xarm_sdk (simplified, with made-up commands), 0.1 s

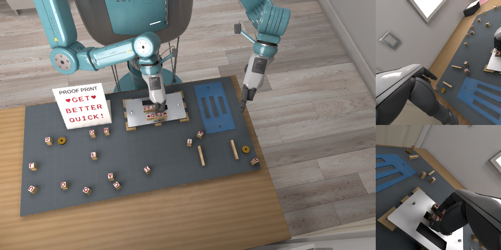R 400 16 49, 0 1 -100, 100 -4 0, 7, tips 16 32 124, 16 62 124, 6 45 62. L 482 270 185, 0 0 -100, -91 42 0, 68, tips 17 10 124, 16 -104 124, 7 -44 74. Base. Camera 868 -30 876, -41 14 -90, 22 97 5
right.set_servo_cartesian([399.8, 16.3, 48.6, 179.9, -0.3, 87.7])
right.set_gripper_position(63)
right.move_thumb(15.7, 31.6, 123.8)
right.move_index(16.0, 62.1, 124.4)
right.move_middle(6.3, 45.3, 62.3)
left.set_servo_cartesian([482.2, 269.8, 184.6, 179.9, 0.2, -115.0])
left.set_gripper_position(606)
left.move_thumb(16.9, 9.6, 123.5)
left.move_index(15.6, -104.1, 123.9)
left.move_middle(6.6, -43.6, 73.6)
base.move(0.0, 0.0, 0.0)

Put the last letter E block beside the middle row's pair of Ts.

right.set_servo_cartesian([400.1, 16.2, 48.1, 179.9, -0.3, 87.6])
right.set_gripper_position(69)
right.move_thumb(15.6, 31.4, 123.8)
right.move_index(15.4, 63.2, 125.0)
right.move_middle(6.3, 44.8, 62.9)
left.set_servo_cartesian([482.4, 269.8, 184.5, 179.9, 0.2, -115.0])
left.set_gripper_position(634)
left.move_thumb(15.1, 12.5, 123.2)
left.move_index(15.6, -104.5, 123.4)
left.move_middle(6.7, -43.6, 73.8)
base.move(0.1, 0.0, 0.0)
